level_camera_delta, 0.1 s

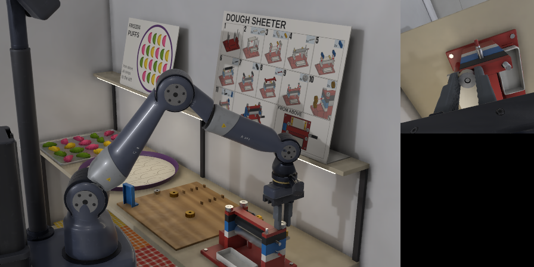R 230 709 1386, 0 100 0, -84 0 -55, 24. Base. Camera 1669, 0 31 95, 100 0 0

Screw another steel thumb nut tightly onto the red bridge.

R499500503501540500492 B500500500
